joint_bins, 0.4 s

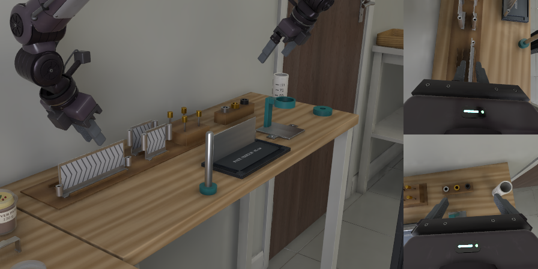R joints -15 68 -20 120 -23 -43 -93, 442 -309 188, 57 -3 -82, -5 -100 0, 110. L joints 61 49 -97 54 -51 36 -172, 503 315 105, 0 -57 -82, -100 0 0, 24. Torso joints 916. Base. Camera -309 1037 503, 56 -75 -34, -80 -60 2

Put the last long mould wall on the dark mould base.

128 128 128 128 128 128 128 255 129 125 122 122 132 133 129 55 128 128 128 128
